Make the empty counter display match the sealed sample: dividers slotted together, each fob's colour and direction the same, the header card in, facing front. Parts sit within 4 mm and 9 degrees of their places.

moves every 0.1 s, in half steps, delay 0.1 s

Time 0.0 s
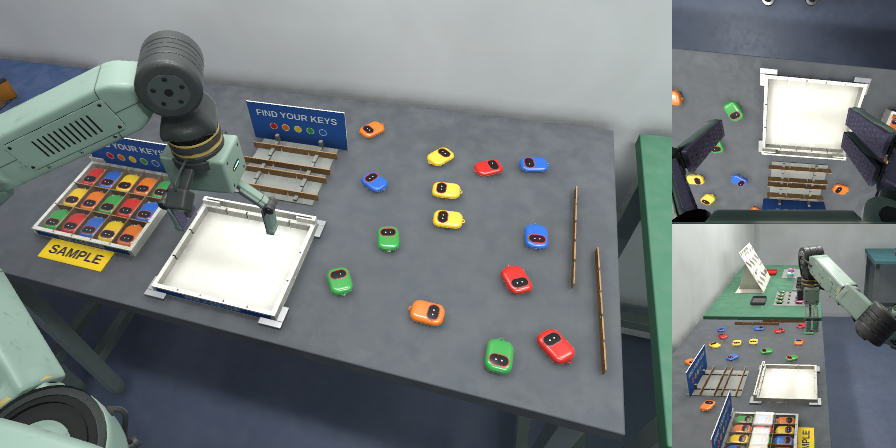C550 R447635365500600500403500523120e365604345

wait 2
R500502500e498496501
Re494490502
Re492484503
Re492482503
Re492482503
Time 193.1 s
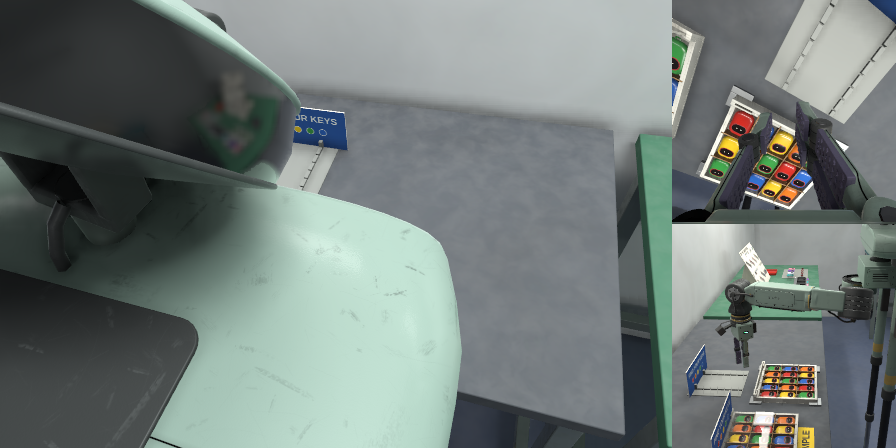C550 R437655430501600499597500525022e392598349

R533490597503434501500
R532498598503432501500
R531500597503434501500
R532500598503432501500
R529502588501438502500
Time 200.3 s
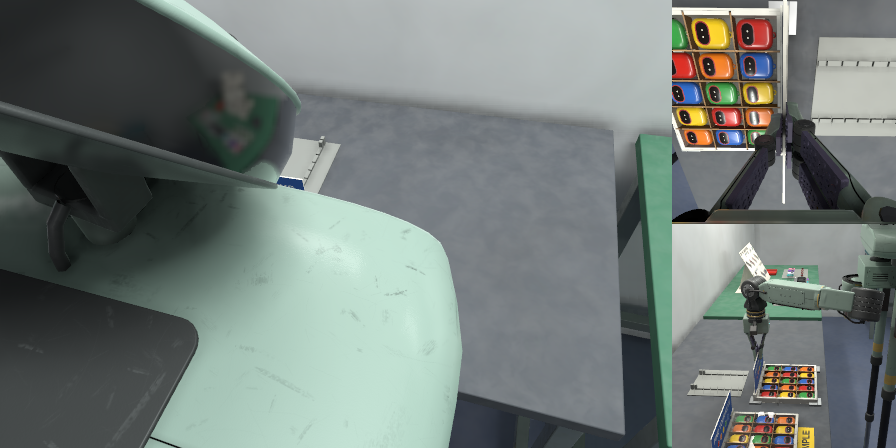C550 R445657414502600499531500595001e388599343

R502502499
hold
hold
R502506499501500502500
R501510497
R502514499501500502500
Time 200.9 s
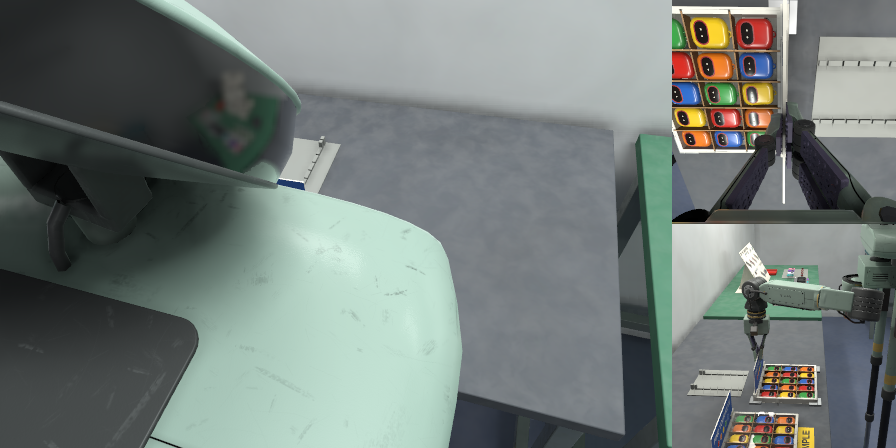C550 R445658413501600500531500595001e388599343

R500516500e497514504
R500516500
R500512500
R500508500
R500506500
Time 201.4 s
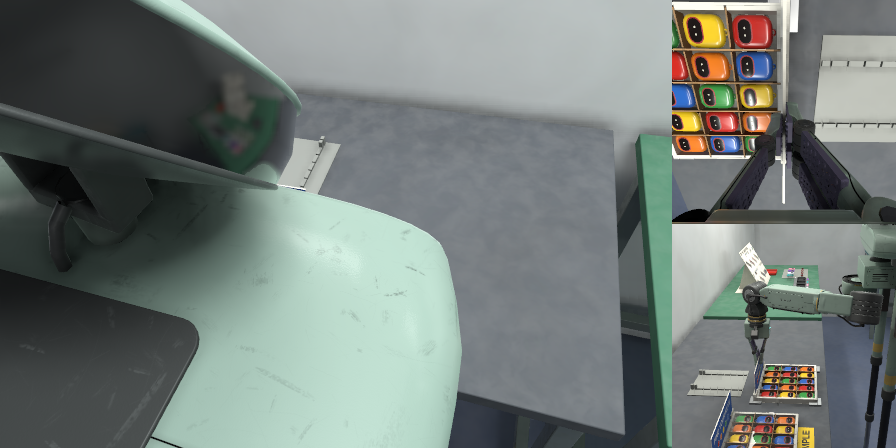C550 R446662413500600500531500595001e388601343

hold
hold
R500502500500500500514
R500504500500500500508
hold
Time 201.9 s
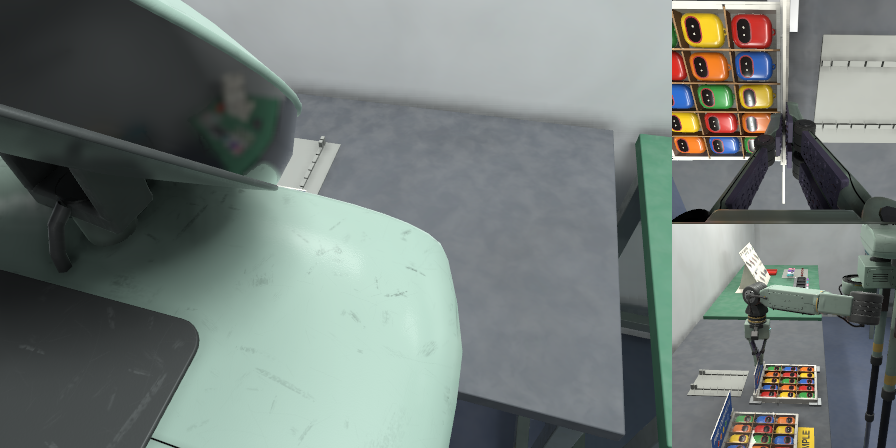C550 R446663413500600500531500595005e388601343

hold
hold
hold
R500490500
R500478500
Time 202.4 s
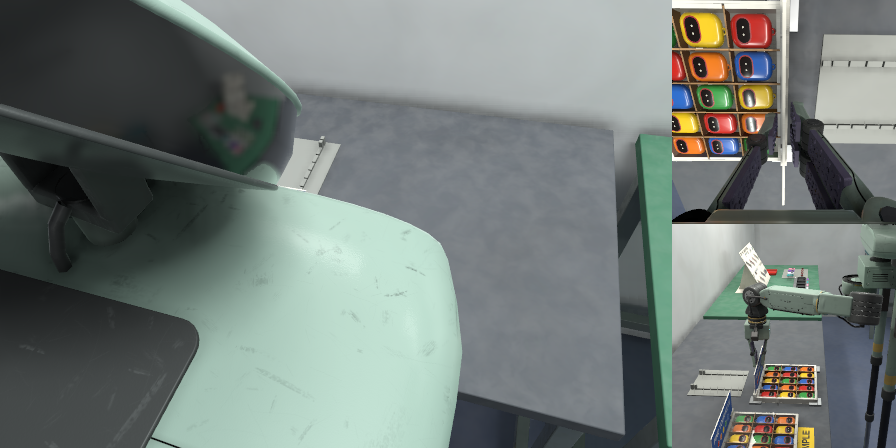C550 R446663413500600500531500595014e388601344

R501458497
R504442496500500500540
R516430483500500500540
R531434469500500500540
R551448450498500501540e508474494
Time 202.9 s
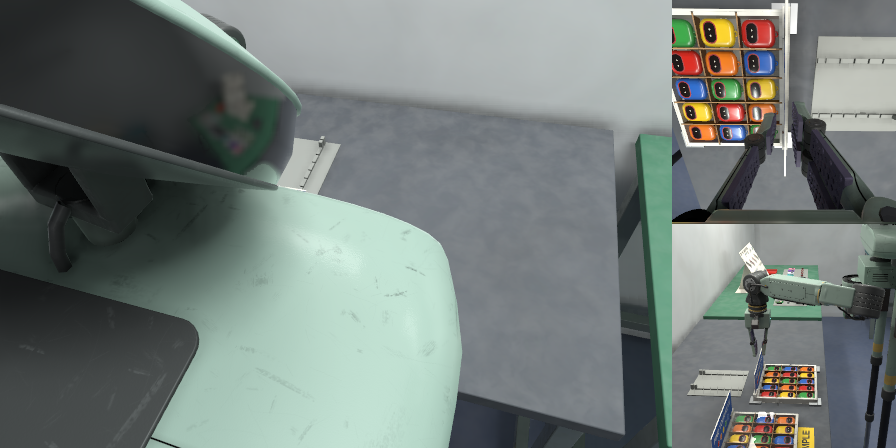C550 R447651412500600501531500595020e389596342

R563468439e500504509
R566484435e500510513
R556494443e504498509
R543500456
R527502473499500498500
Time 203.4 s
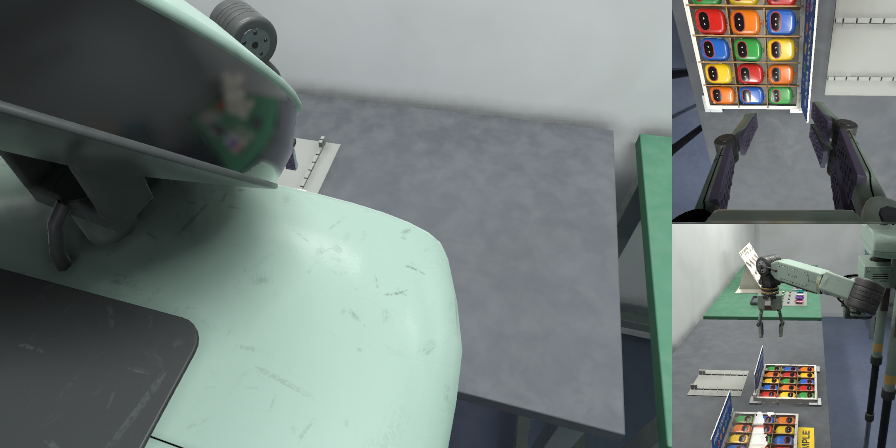C550 R462643397499600500531500595060e391593343

R514502488
hold
hold
hold
hold
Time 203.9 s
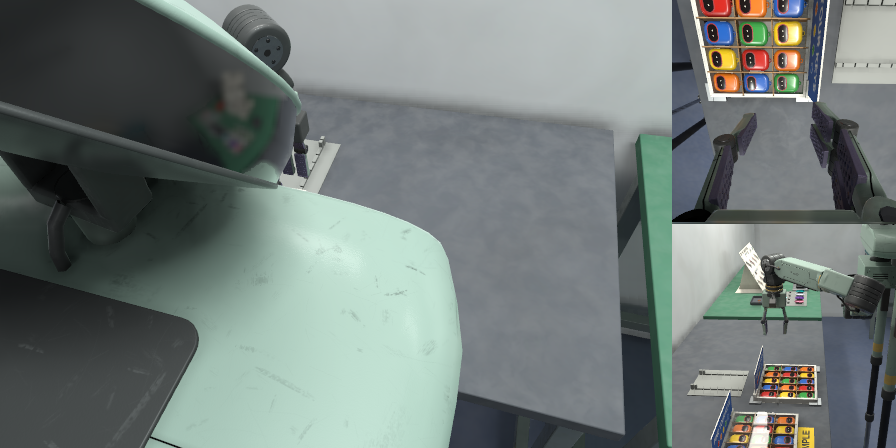C550 R465643393500600500531500595060e391592343

hold
hold
hold
hold
hold
